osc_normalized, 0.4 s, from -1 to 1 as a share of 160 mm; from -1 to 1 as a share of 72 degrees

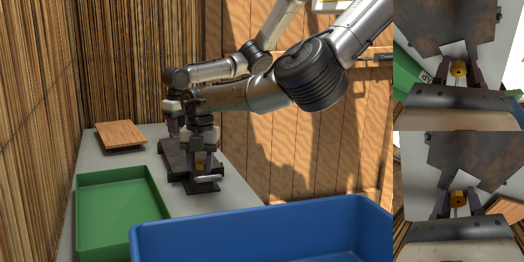R 448 -350 885, 0 0 -100, 79 61 0, 37. L 450 -14 884, 0 0 -100, -89 45 0, 37. Base. Camera 657 845 1265, -21 -93 -31, -97 23 -2

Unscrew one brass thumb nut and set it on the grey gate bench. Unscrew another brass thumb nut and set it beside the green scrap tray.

[0.003, 0.000, -0.001, 0.003, 0.000, -0.713, 0.21, -0.001, 0.003, 0.004, 0.000, -0.001, -0.717, 0.21, 0.000, 0.000, 0.000]
